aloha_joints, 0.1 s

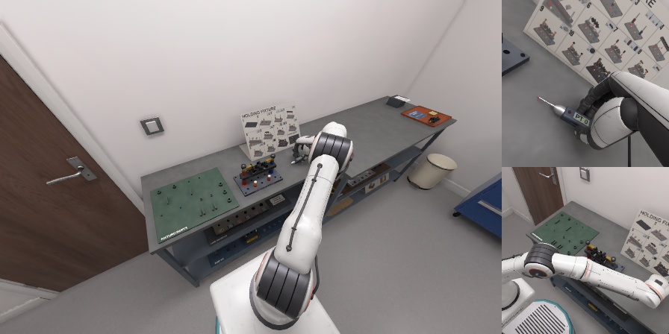R joints 56 54 63 26 59 -99, 578 -547 27, 0 1 -100, 100 5 0, 22, tips 21 44 177, 34 87 179, 9 88 178, -14 58 82, -30 58 75. Torso joints 525. Base. Head -28 45. Camera 14 115 745, 63 -34 -70, -47 -88 0
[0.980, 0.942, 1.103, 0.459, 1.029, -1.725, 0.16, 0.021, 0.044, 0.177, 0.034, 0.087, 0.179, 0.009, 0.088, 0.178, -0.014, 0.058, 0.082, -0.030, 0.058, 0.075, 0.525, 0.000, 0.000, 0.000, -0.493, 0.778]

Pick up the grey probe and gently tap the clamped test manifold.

[0.979, 0.885, 1.117, 0.426, 1.064, -1.695, 0.05, 0.024, 0.070, 0.168, 0.032, 0.073, 0.174, 0.008, 0.076, 0.173, -0.015, 0.058, 0.081, -0.030, 0.059, 0.072, 0.526, 0.000, 0.000, 0.000, -0.492, 0.778]
